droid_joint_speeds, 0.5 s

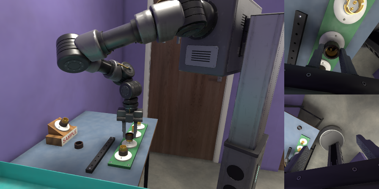R joints 150 25 -138 117 -52 40 -172, 453 -239 485, 0 0 -100, -26 -97 0, 110. L joints 66 43 -113 130 -69 -38 125, 290 276 63, 0 0 -100, -75 -67 0, 36. Torso joints 861. Camera -242 795 453, 65 -72 -26, -74 -68 4

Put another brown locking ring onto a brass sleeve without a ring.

[0.00, 0.00, 0.00, 0.00, 0.00, 0.00, 0.00, 0.00, -0.07, 0.00, 0.01, -0.07, 0.06, -0.03, -0.09, 0.99, 0.000]
